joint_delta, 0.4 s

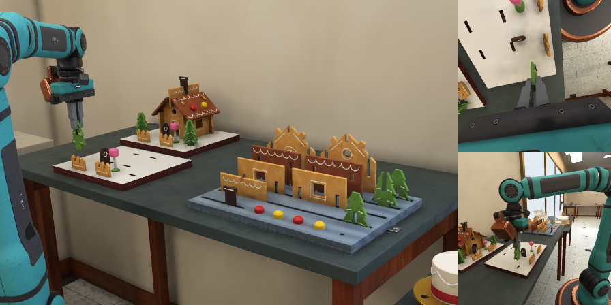R joints -52 -12 109 0 83 -53, 353 369 126, 0 -1 -100, -97 -25 0, 7. Camera -232 -1210 474, 55 79 -27, 81 -58 -4

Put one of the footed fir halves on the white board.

R497504521503472503501
